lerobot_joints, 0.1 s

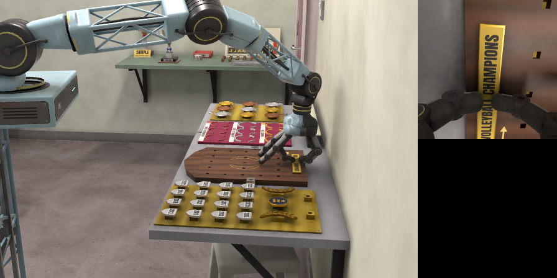R joints -5 78 32 55 -36 58 -135, 877 275 19, -5 1 -100, -98 19 5, 9, tips 0 -17 155, 30 119 162, 0 15 158, -30 123 158. Torso joints 588. Base. Camera 469 -1407 651, 6 95 -30, 100 -7 0
{"j1.pos": -4.6, "j2.pos": 78.3, "j3.pos": 31.5, "j4.pos": 54.7, "j5.pos": -36.0, "j6.pos": 57.9, "j7.pos": -134.8, "grip.pos": 6, "thumb_x.pos": 0.0, "thumb_y.pos": -17.2, "thumb_z.pos": 155.2, "index_x.pos": 30.3, "index_y.pos": 118.5, "index_z.pos": 162.3, "middle_x.pos": 0.0, "middle_y.pos": 14.7, "middle_z.pos": 158.2, "ring_x.pos": -30.3, "ring_y.pos": 122.8, "ring_z.pos": 158.2, "t1.pos": 587.5, "forward.pos": 0.0, "left.pos": 0.0, "turn_left.pos": 0.0}

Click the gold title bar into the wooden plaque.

{"j1.pos": -5.0, "j2.pos": 80.4, "j3.pos": 31.3, "j4.pos": 53.0, "j5.pos": -36.0, "j6.pos": 57.8, "j7.pos": -135.3, "grip.pos": 5, "thumb_x.pos": 0.0, "thumb_y.pos": -17.7, "thumb_z.pos": 157.4, "index_x.pos": 30.3, "index_y.pos": 122.2, "index_z.pos": 159.0, "middle_x.pos": 0.0, "middle_y.pos": 12.7, "middle_z.pos": 159.5, "ring_x.pos": -30.3, "ring_y.pos": 121.1, "ring_z.pos": 160.0, "t1.pos": 586.1, "forward.pos": 0.2, "left.pos": 0.0, "turn_left.pos": 0.0}
